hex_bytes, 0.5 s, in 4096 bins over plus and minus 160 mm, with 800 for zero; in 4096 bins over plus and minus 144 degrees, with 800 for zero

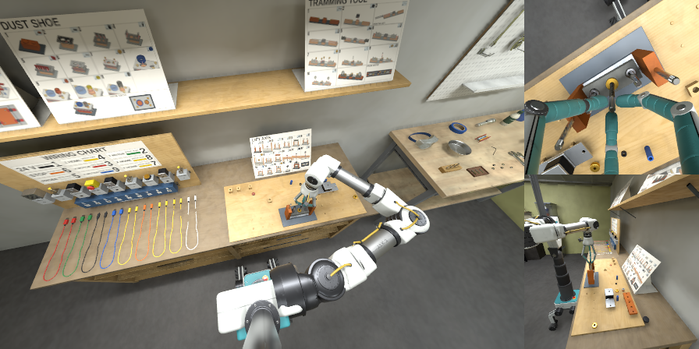R 220 894 384, 0 100 0, -64 0 77, 11, tips 0 -12 199, 11 6 200, -11 6 199. Base. Camera 1087, 0 84 54, 100 1 0

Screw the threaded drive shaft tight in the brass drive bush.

8077F88038047FDA96FFF8008347E67A87D57E484E7D67D8800800800
